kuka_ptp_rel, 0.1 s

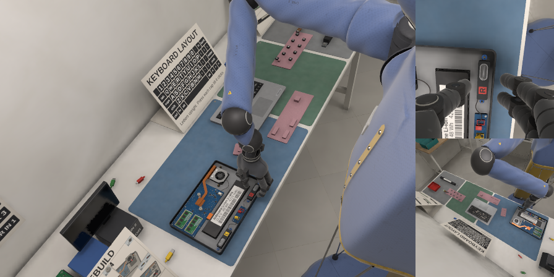R joints 88 29 -122 130 -64 -22 19, 471 -103 62, 1 1 -100, -98 21 0, 40, tips 0 -32 185, 15 32 184, -15 30 184. Torso joints 813. Base. Camera 207 581 1239, 33 -55 -77, -92 -35 -14

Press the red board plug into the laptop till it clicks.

GRIP(15.1)
SET_thumb({thumb_x 0.0, thumb_y 2.2, thumb_z -1.2})
SET_index({index_x 0.0, index_y -3.6, index_z -1.2})
SET_middle({middle_x 0.0, middle_y -2.6, middle_z -1.2})
